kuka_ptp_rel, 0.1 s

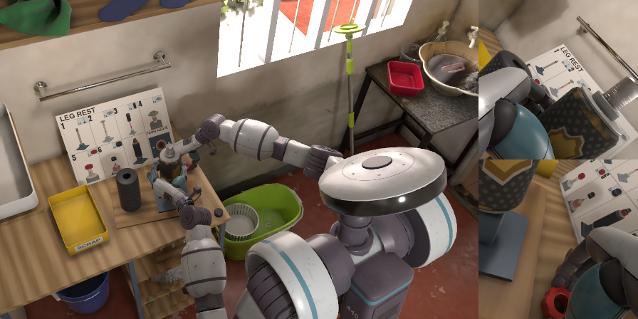R joints 66 13 -60 54 70 -53 -33, 834 39 820, 0 0 -100, 51 86 0, 41, tips 21 26 153, 31 86 154, 5 88 154. L joints 14 12 -14 110 -30 -34 125, 731 148 989, 83 -54 -16, -55 -84 -1, 68, tips 31 -11 153, 31 -99 154, 6 -100 154. Torso joints 549. Base. Camera -284 594 2348, 52 -39 -76, -52 -85 8

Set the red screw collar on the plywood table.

R: PTP_REL {A1 0.03, A2 0.04, A3 0.00, A4 0.13, A5 -0.04, A6 -0.07, A7 0.11}
R: GRIP(42.2)
R: SET_index({index_x 0.1, index_y 1.3, index_z 0.2})
R: SET_middle({middle_x 0.0, middle_y 1.3, middle_z 0.3})
L: GRIP(53.2)
